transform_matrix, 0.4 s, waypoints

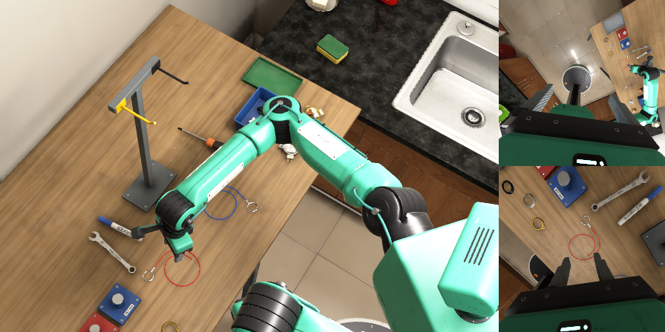R 527 -437 152, 7 5 -100, 19 -98 -4, 46. L 502 -7 739, 0 0 -100, 0 -100 0, 110. Camera 650 188 1781, -21 -43 -88, -94 33 6
right matrix: 0.980 0.187 0.070 0.527 0.183 -0.982 0.053 -0.437 0.079 -0.039 -0.996 0.152; gripper: 0.046
left matrix: 1.000 0.000 -0.002 0.502 0.000 -1.000 0.002 -0.007 -0.002 -0.002 -1.000 0.739; gripper: 0.110

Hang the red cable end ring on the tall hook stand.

right matrix: 0.966 0.257 -0.002 0.599 0.257 -0.966 -0.001 -0.437 -0.002 0.001 -1.000 0.066
left matrix: 1.000 0.000 -0.002 0.502 0.000 -1.000 0.001 -0.007 -0.002 -0.001 -1.000 0.739
